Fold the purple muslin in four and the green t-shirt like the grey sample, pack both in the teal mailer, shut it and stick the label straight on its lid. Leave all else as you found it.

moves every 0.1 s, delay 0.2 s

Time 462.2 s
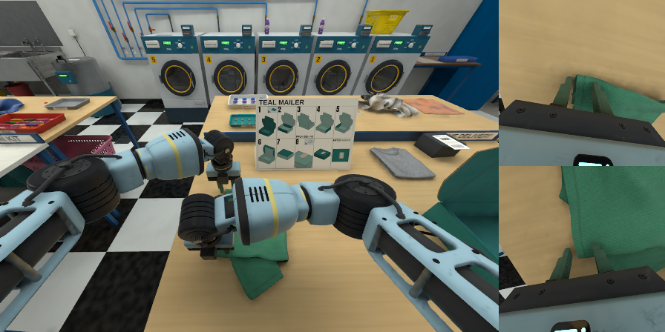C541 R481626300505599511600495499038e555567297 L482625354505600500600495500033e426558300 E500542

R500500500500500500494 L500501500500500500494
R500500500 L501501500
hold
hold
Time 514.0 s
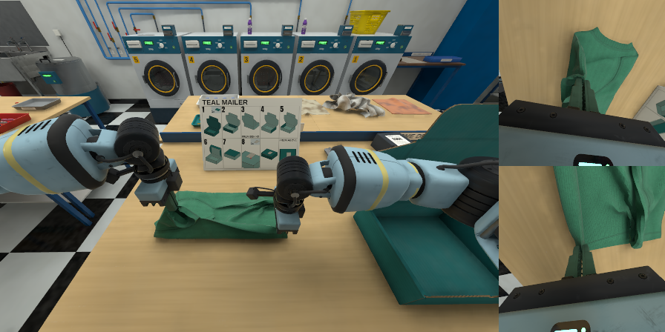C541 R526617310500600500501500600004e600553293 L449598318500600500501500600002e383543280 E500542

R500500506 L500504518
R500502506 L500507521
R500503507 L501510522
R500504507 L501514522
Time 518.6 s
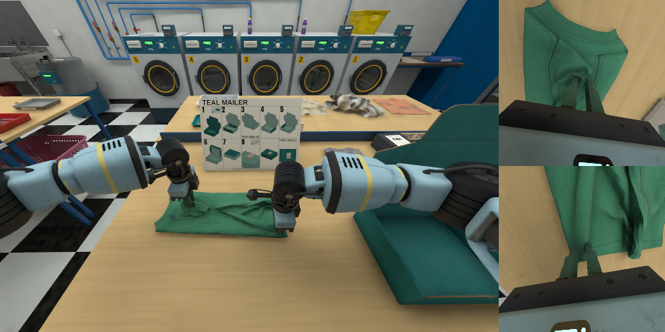C541 R526624315500600500500500600016e598556293 L450622339500600500501500600015e394555288 E500542

R500501515 L505501517
R499500515 L504501517
R499499515 L504501517
R500499515 L503500517
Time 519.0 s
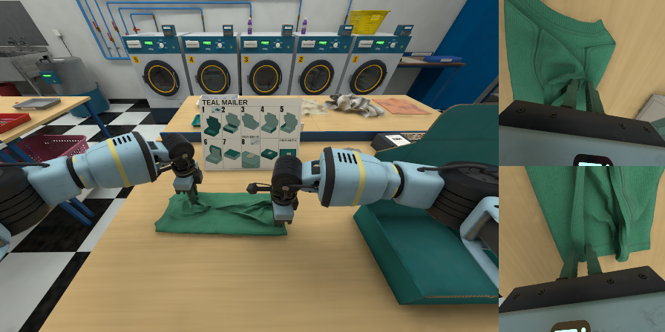C541 R526625321500600500500500600016e596556294 L452622346500600500501500600015e399555291 E500542

R501498515 L502499517
R500493512 L502494515
R500485509 L501487512
R501477503 L501478507
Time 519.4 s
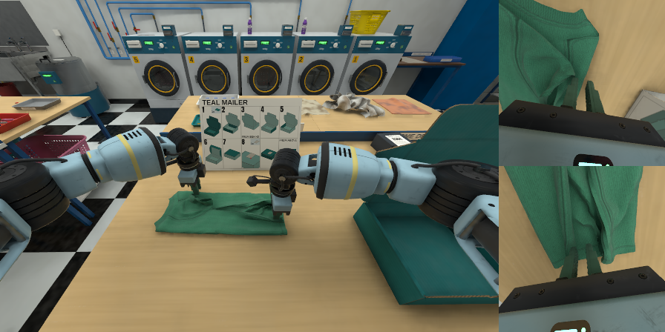C541 R526624328500600500500500600016e594556294 L453622353500600499501501600015e405556294 E500542

R503471496 L503471501
R506467490 L507465496
R507469486 L509464493
R505480490 L507476495
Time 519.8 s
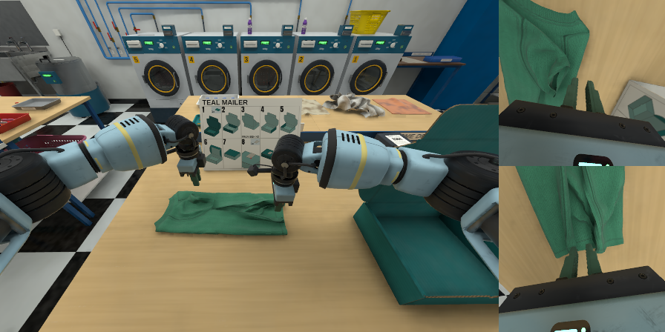C541 R527611327500600500500500600016e596550294 L455610355500600500501500600015e407550295 E500542

hold
R500500500
hold
hold
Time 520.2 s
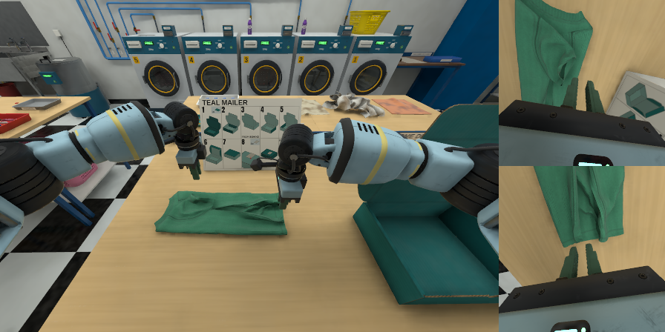C541 R528606325500600500501500600016e598547294 L457604354500600500501500600015e407547295 E500542

hold
R499500500
hold
hold
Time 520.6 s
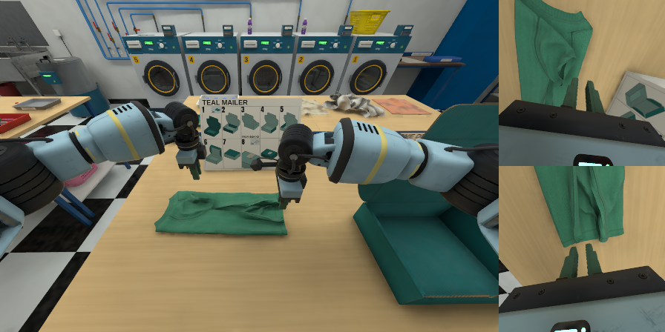C541 R528606325500600500500500600016e598547294 L457604354500600500501500600015e407547295 E500542

hold
R501500502500497500500 L501499495500502500500
R501500505500495500500 L501499490501504500500
R501500507500494500500 L501499489501505500500
R501500507500494500500 L502499488501506500503
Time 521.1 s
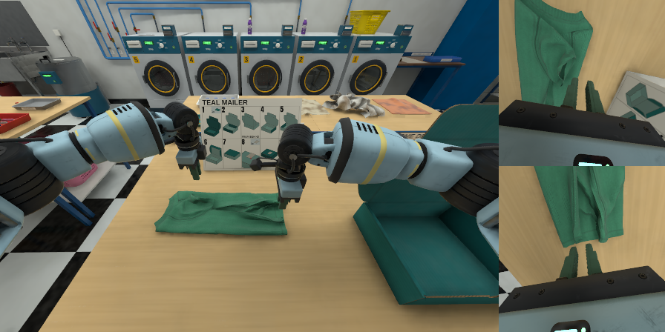C541 R528606325500600500499500600016e598547294 L457604353500600500503500600015e407547295 E500542

R501501507500493500500 L503499488501507500500
R501501508500492501503 L503499487501507501500e492495496
R501500508500492501500 L504500486501507501500
R502500509500492500500 L505499486501508500500
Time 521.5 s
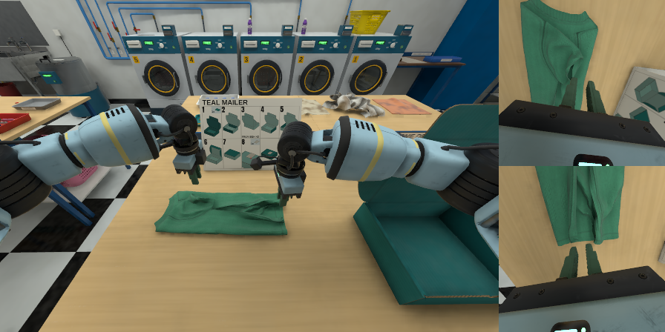C541 R529606328500600500487500599016e597548294 L458603347500600502513498599018e402546293 E500542

R502500510500490500500 L506499485501509500500
R501501510500489501500 L507499484501509501500
R501501510500489501500 L508499483501510501503
R502501511500488501503e497497501 L510499482501511500500
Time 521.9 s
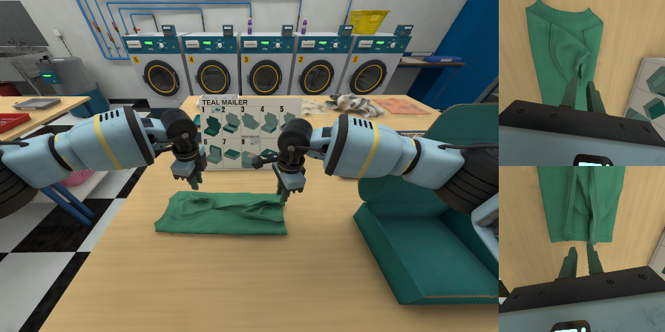C541 R529606332499600499476501597019e596548294 L460603341499600504523496597018e400546292 E500542

R502501511500487500500 L511500481501512500500
R502501511500486500504 L513500481501513501500
R502502510500485501500 L515500481502514501500
R501502510500485501506 L516499482502514501503
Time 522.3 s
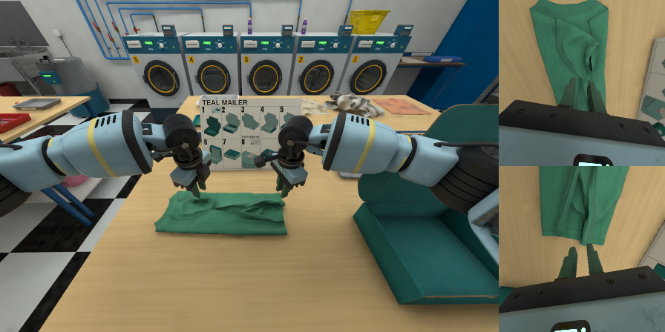C541 R530607336498600498459501591019e595547295 L464603334499600506539495592021e398545291 E500542

R501502510500484501500 L517500483502514501500
R501502509499483501500 L519500484502515500500
R501503509500483501500 L521500485502516501500
R500503508500483501503 L522500486502516502503
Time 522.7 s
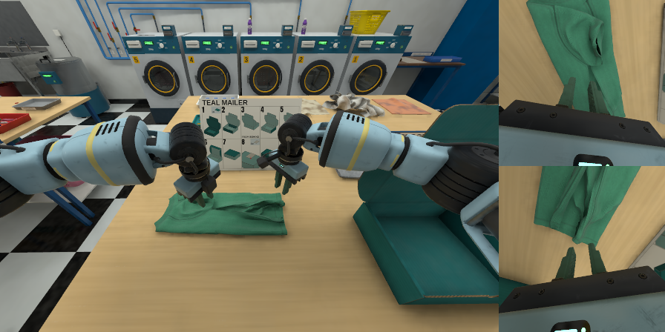C541 R531608341497600497439500579025e593548296 L470603326499600510558493581024e400545292 E500542

R500503506500482501500 L525501488502516502500
R500503504500481501500 L529502489503517503500
R500505504500481501500 L533505489503517504500
R499506504501482501503 L535506490503516504503
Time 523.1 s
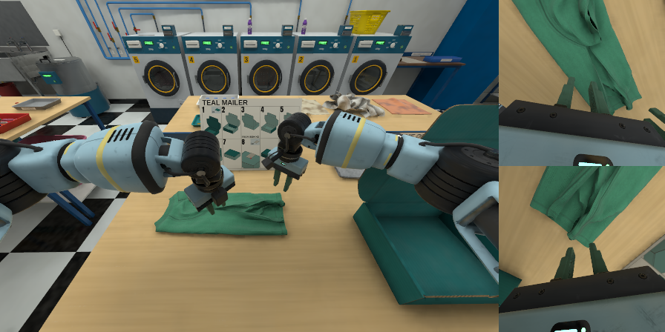C541 R531609344496600495420500560028e590549296 L480603320499599513575492565027e406545295 E500542

R498507503501482502500 L537507490502516504500e537498510
R498507503501482502500 L537507492502516504500
R498506502500483502500 L536508494503516503500
R498507502500484501500 L534509495503515503503
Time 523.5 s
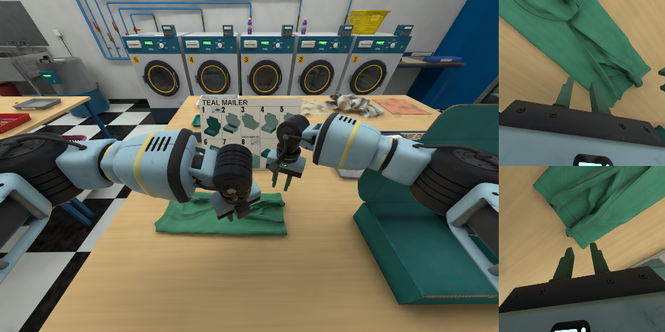C541 R531612346496600495406498535031e589551297 L495605315497598518590495544030e421545300 E500542

R499506501501484501500 L531508497502514503500
R500506501501486501503 L527507498502513503500
R500505501500491501500 L523507499502510502500
R499505500500495500500 L520507500501507502500
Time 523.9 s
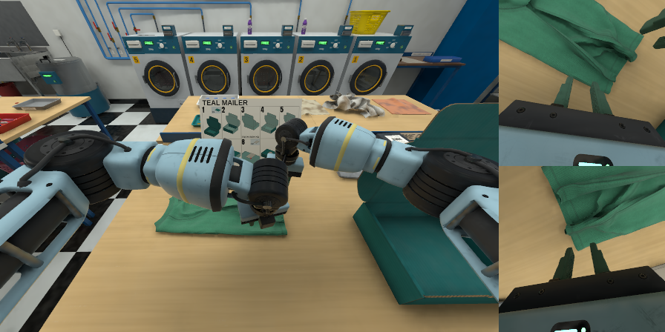C541 R530615346495600494400495508031e588553297 L511609313497597522598499520033e439546302 E500542

R500504500 L517507501500505502500
R500504500 L516507501500504501503
R500503500 L514507501500503501500
R500503500500500500503 L512507501500503501500
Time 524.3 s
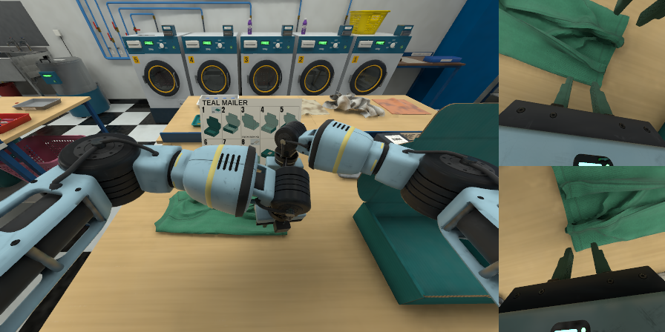C541 R530617347495600494400495501034e587554297 L519612313496597524599502510033e446547301 E500542

R500503500 L511506502500503501500
R500503500 L510506503500503501500
R500503500 L509506502
L508505502500502500500
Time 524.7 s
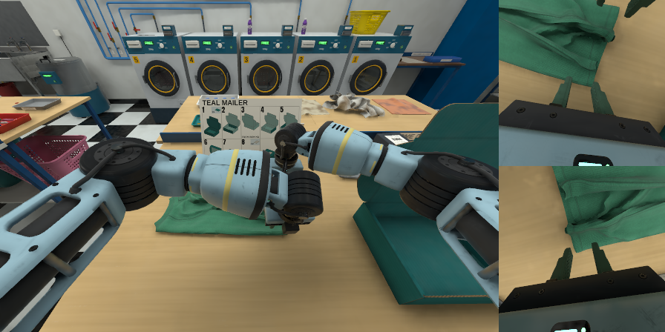C541 R530618347495600494400495501037e587555297 L525615313495597524600504505036e452549300 E500542

R500502499 L508505502500502500500
R500502500 L507505502500502501500
hold
hold
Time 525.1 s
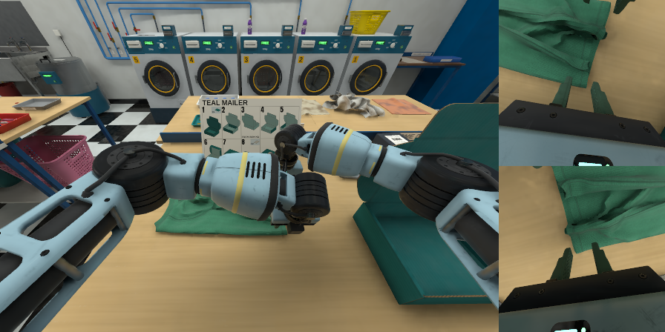C541 R530619346495600494400495501037e587555297 L528618314495597524600504502036e456550300 E500542

hold
R500504499 L500504501
R502508499 L500508501
R503513500 L500513501500501500500
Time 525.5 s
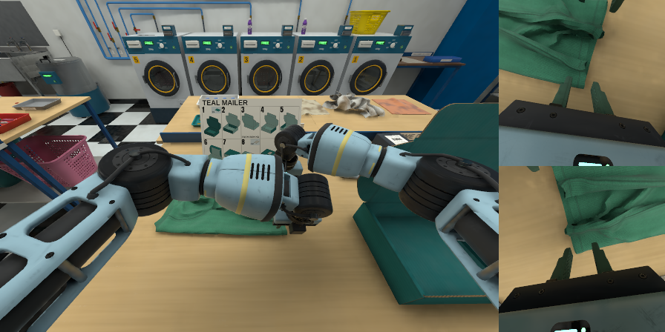C541 R530619347495600494400495501037e587555297 L529618315495597524600505501036e457551299 E500542

R504514500 L500514501
R503514499 L499513501
R502510500500501501500 L499509500
R501505500 L500505500
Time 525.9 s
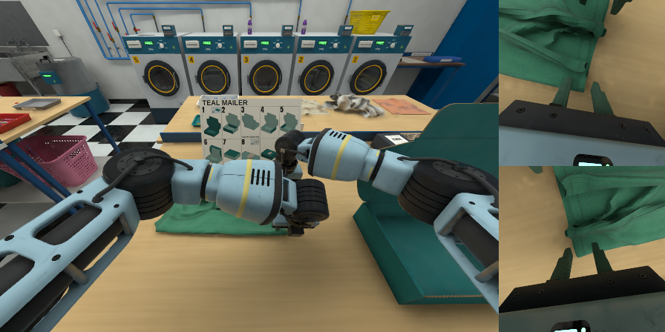C541 R531624346495600493400495501037e587558297 L529623315495597524600505500036e457553299 E500542

hold
hold
R500501500
hold
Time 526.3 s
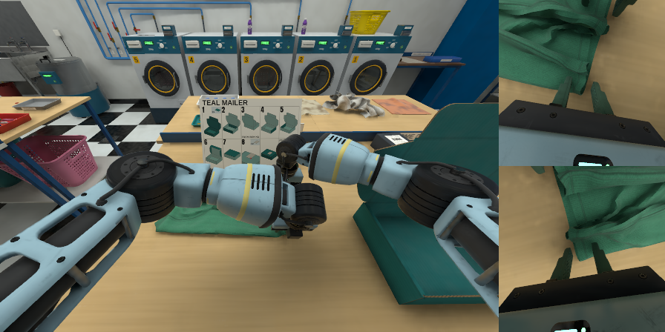C541 R531627346494600494400494502037e588559296 L529626315495597524600505500036e458555299 E500542

R500500500
hold
R500500500499500500495 L500500500500500500495
R500500500
hold
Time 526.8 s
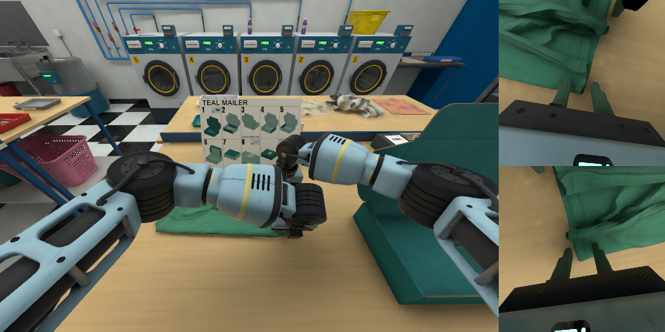C541 R531627346494600493400494502037e588559296 L529626315495597524600505500035e458555299 E500542

hold
R500500500501500500494 L500501500500500499494
hold
L500500501500500500500
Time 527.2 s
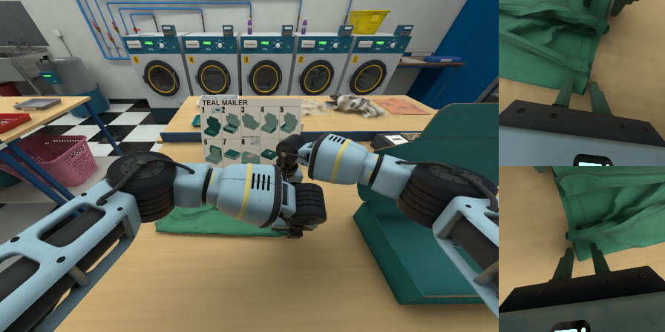C541 R531627346494600493400494502032e587559296 L529626315495597524600505500032e458555299 E500542

hold
R500500500500500500492 L500500500500500500493
hold
hold
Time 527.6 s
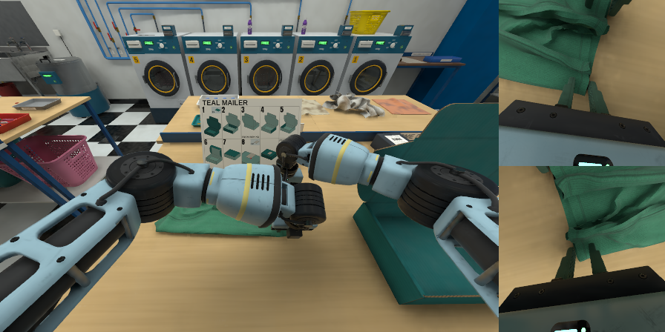C541 R531627346494600493400494502026e588559296 L529626315495597524600505500026e457555299 E500542

hold
R500500500499500500496 L500500500500500500495
hold
hold
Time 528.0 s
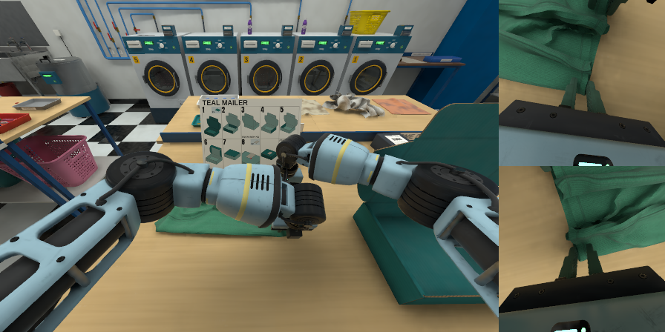C541 R531627346494600493400494502014e588559296 L529626315495597524600505500014e457555299 E500542

hold
R500500500501500500495 L500500500500500500495
hold
hold
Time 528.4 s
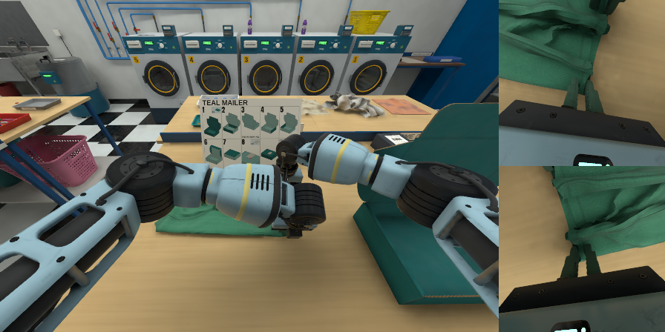C541 R531627346494600493400494502009e587559296 L529626315495597524600505500008e457555299 E500542

hold
R501500500499500500495 L500500500500500500495
hold
L500501500
hold
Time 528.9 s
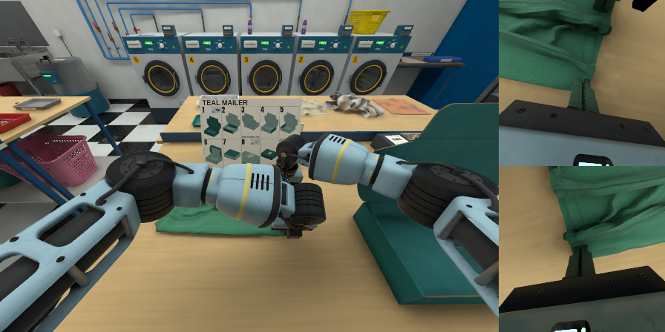C541 R532627346494600493400494502002e588559296 L529625315495597524600505500003e457555299 E500542

hold
R500500500500500500490
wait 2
R500496501 L500497500
R500492501 L500493500
R500487500501499499500 L500489500
R500484500 L500486499
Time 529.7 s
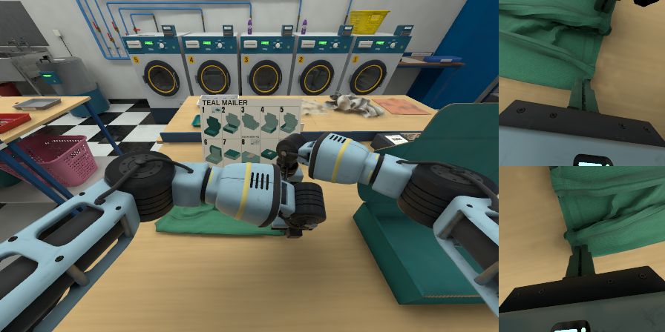C541 R532626346494600493400494502002e587559296 L529625315495597524600505500003e457554299 E500542

R499481501 L500482499
R499479500 L500479500
R497476500 L498477500
R495477500500500499500 L495477499
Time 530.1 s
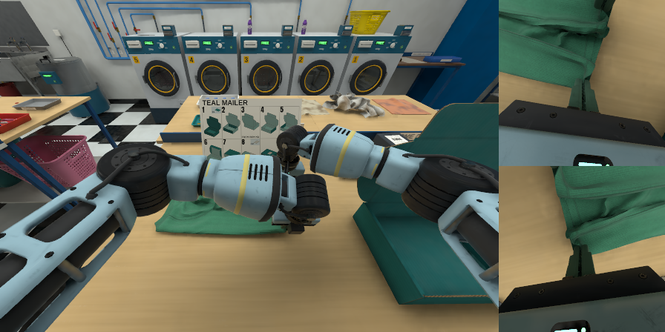C541 R531617346495600494400495501002e588554297 L529616315496597524600505500003e456550300 E500542

R492479501 L493479499
R492482500 L492483500500500499500
R493486501500500499500 L493486500
R495489500 L494489500
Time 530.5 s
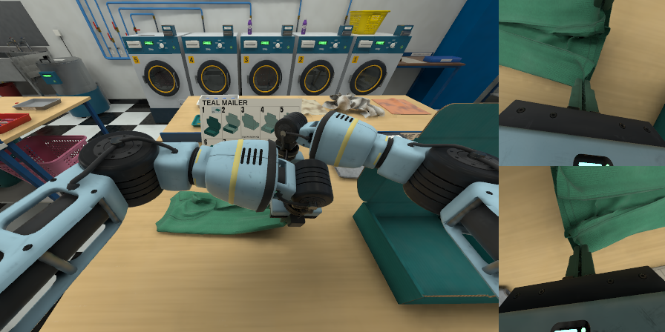C541 R529609347496600494400496501002e587551298 L527608315496597524600504500003e454545300 E500542

R497494500 L497494500
hold
L500500500
hold
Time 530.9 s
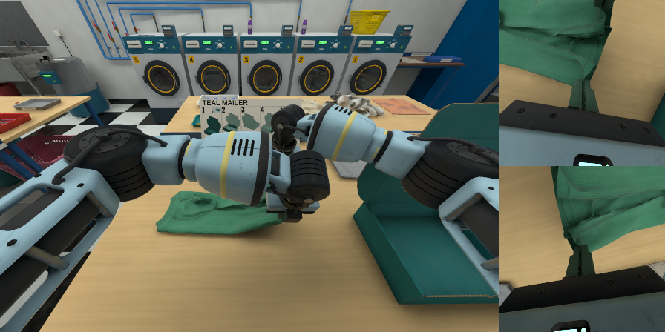C541 R527605347497600494400497501002e585548298 L525604315497597524600504500003e450543301 E500542

hold
R498496500 L498496500
R496492500500500499500 L496492500500500499500
R494488500 L494488500
R492486500499500498500 L492485500500501498500
R489484500 L490483500500501498500
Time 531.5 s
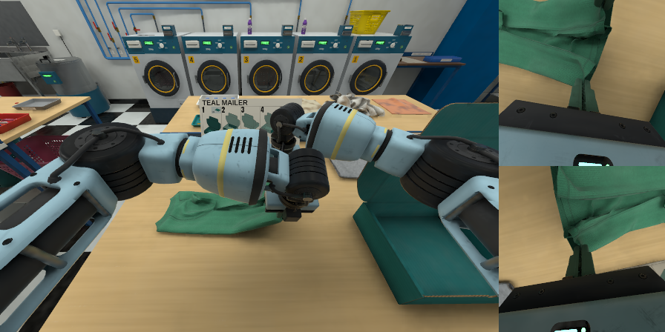C541 R526603347497600494400497501002e584547298 L524603315497597524600503500003e449542301 E500542

R487482500500499498500 L486481500500500498500
R484482500500499498500 L484482500500500498500
R483483500500500497500 L483483500500501498500
R483486500 L483486500
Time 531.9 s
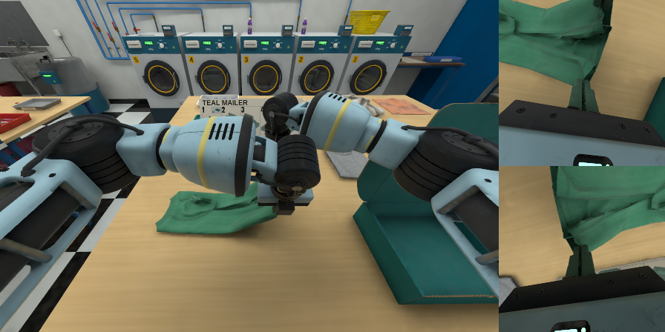C541 R521595347500600493400500500002e577542300 L518594315501597525600500499003e440537301 E500542

R485489500500500498500 L485489500499500499500
R488491500 L488491501499500499500
R490493500 L490493501500500499500
R495497500 L494497500
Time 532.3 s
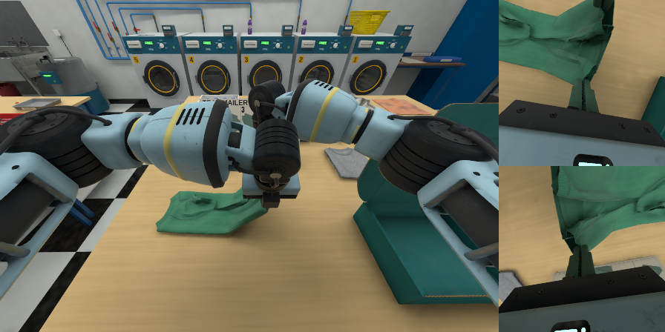C541 R515590347503600493400503500002e571540300 L512589315503597524600498498003e434535301 E500542

hold
hold
hold
hold
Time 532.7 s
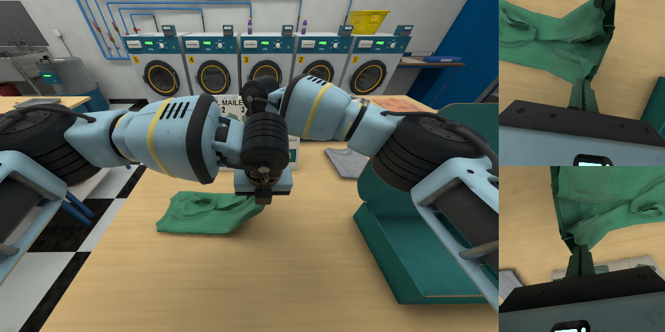C541 R512588347503600493400503500002e568539301 L509587315504597524600497498003e431535301 E500542

hold
B500503500
B500507500
B500512500
R498500500 B500518500
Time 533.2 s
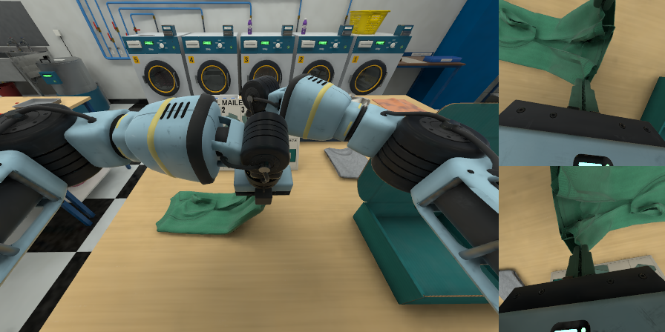C541 R512588347503600493400503500002e567539301 L509587315503597524600497499003e430535301 E500542

R498500500500500499500 B500522500
B500526500
B500529500
B500532500
